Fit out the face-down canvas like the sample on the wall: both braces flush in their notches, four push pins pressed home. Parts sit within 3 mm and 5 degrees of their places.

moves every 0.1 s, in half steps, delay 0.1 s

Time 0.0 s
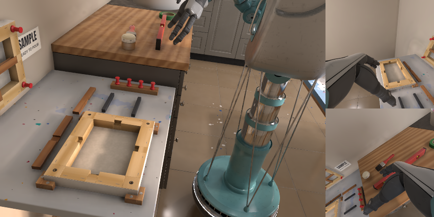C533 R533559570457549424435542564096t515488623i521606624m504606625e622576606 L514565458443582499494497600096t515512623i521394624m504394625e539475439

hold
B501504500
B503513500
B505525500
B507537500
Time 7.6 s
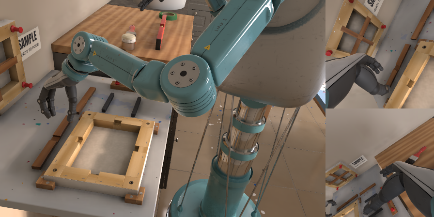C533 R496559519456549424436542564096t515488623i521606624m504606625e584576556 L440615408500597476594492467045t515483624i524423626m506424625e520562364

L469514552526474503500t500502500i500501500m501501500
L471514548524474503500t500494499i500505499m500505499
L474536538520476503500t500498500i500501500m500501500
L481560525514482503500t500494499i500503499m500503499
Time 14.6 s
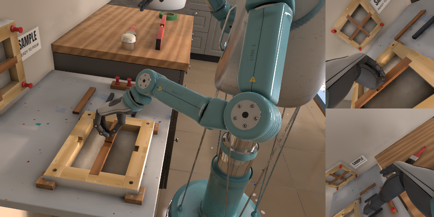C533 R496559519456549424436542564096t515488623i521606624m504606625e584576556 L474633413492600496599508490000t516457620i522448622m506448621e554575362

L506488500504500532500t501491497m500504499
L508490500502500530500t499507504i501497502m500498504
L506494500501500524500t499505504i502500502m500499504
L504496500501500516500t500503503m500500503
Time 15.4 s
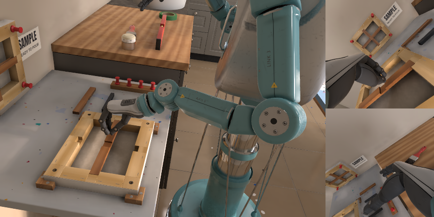C533 R496559519456549424435542564096t515488623i521606624m504606625e584576555 L474630413466594498594534490000t515459625i524449626m506449626e570578366

L496494506500500498500t501491496i498504498m499504497
L487486519500500496500t501504499i501493501m500492500
L472482542500500492500t500518501i501483502m501480501
L456484567501502488500t500522501i501478500m500482500
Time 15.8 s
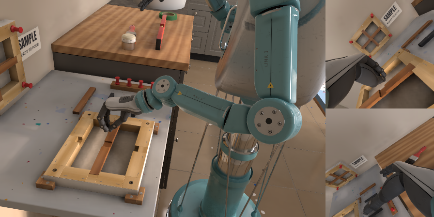C533 R496559519456549424435542564096t515488623i521606624m504606625e584576555 L472628415468595497594532490000t515459623i524447625m506446625e567578367

L445490581501502484500i500483500m500484500
L439496590501502482500t500509500
L437498592501502482500
L439500592501502482500
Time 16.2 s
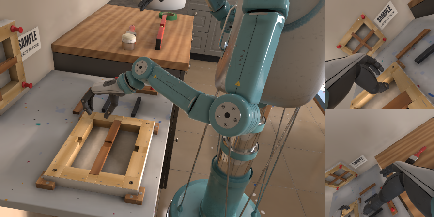C533 R496559519456549424436542564096t515488623i521606624m504606625e584576555 L461627433479598498597521489037t515479624i524427626m506427625e550584377

L439500592501502484500
L437500594501502484500
L439504590501500484500
L443508585501500484500
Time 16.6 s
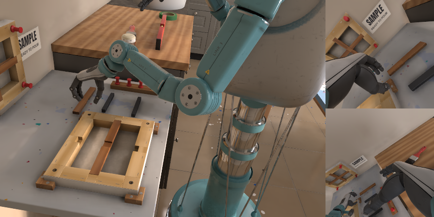C533 R496559519456549424436542564096t515488623i521606624m504606625e584576555 L448627452492600499599508489038t515480624i524427626m506426625e532586397

L454514571501502488500
L467516548502502494500
L481516525
hold
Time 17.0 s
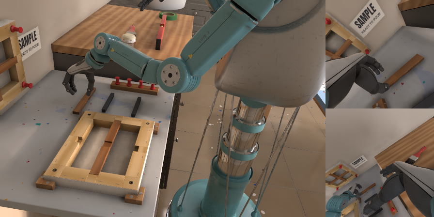C533 R495559519456549424436542564096t515488623i521606624m504606625e584576555 L439630465500600500599500488038t515480624i524427626m506426625e520581414

L500502502500500500500
hold
hold
L500516498e496498496
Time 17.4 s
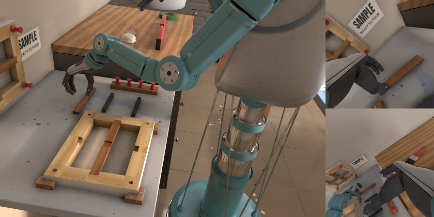C533 R496559519456549424435542564096t515488623i521606624m504606625e584576555 L439631466500600500599500488038t515480624i524427626m506426625e519580415

L500534498500498500500e492496492
L500542498e490494495
L500542498e494496500
L500536500502500500500
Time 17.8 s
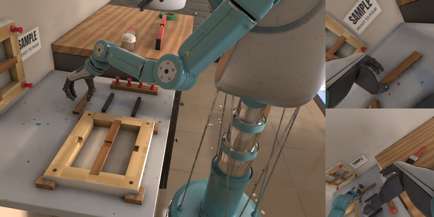C533 R496559519456549424436542564096t515488623i521606624m504606625e584576555 L439638466500600499599500489038t515480624i524427626m506426625e518579415

L500532500t500496500i499504500m500502500
L500520500t500494500i499506500m500504500
L500510500i500506500m500504500
Lt500495500i500506500m500504500
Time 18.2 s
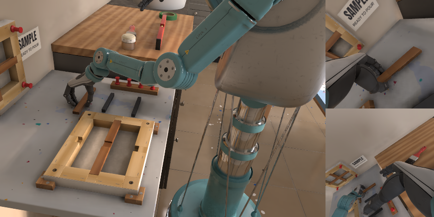C533 R496559519456549424435542564096t515488623i521606624m504606625e584576555 L439643466500600500599500489032t515477624i524431626m506429625e518579416

Li500506500m500504500
Lt501495500i500506500m500504501
Lt501494499i500507499m500504500
Lt501494500i500507500m500505500
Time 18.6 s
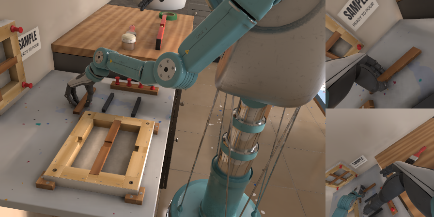C533 R496559519456549424435542564096t515488623i521606624m504606625e584576555 L439643466500600501599500488025t515475625i524437626m506434626e518579416

Lt500498500i500502500m500506500
Lm500505500
Lm500505500
Lt501491498i499506498m500502498
L502498498t502482496i498511497m500506497
